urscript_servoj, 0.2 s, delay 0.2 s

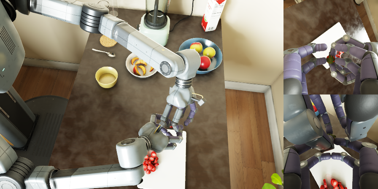R joints 29 29 -14 83 -109 63 -136, 780 -129 130, 53 64 -56, 77 -64 0, 19, tips 22 -21 156, 22 17 156, -22 9 154, -22 -9 153. L joints 76 2 -61 52 82 -79 97, 804 -135 166, 6 -52 -85, -59 -71 39, 18, tips 22 19 154, 22 -18 154, -22 -21 156, -22 22 156. Torso joints 548. Camera 688 -554 1068, -4 51 -86, 99 12 2
servoj([0.4986, 0.5038, -0.2407, 1.4548, -1.9025, 1.1038, -2.3654]) # right
rq_move(223) # right
set_thumb([0.022, -0.021, 0.156]) # right
set_index([0.022, 0.017, 0.156]) # right
set_middle([-0.022, 0.009, 0.154]) # right
set_ring([-0.022, -0.009, 0.153]) # right
servoj([1.3335, 0.0404, -1.0676, 0.8998, 1.4277, -1.3703, 1.7013]) # left
rq_move(224) # left
set_thumb([0.022, 0.019, 0.154]) # left
set_index([0.022, -0.018, 0.154]) # left
set_middle([-0.022, -0.021, 0.156]) # left
set_ring([-0.022, 0.022, 0.156]) # left
set_torso([0.548])

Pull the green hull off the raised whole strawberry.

servoj([0.4925, 0.5043, -0.2401, 1.4535, -1.9026, 1.1017, -2.3691]) # right
rq_move(246) # right
set_thumb([0.022, -0.015, 0.155]) # right
set_index([0.022, 0.008, 0.152]) # right
set_middle([-0.022, 0.007, 0.154]) # right
set_ring([-0.022, -0.007, 0.153]) # right
servoj([1.3634, 0.0310, -1.0530, 0.8482, 1.4394, -1.3943, 1.6691]) # left
rq_move(229) # left
set_thumb([0.022, 0.018, 0.154]) # left
set_index([0.022, -0.016, 0.154]) # left
set_middle([-0.022, -0.016, 0.154]) # left
set_ring([-0.022, 0.016, 0.153]) # left
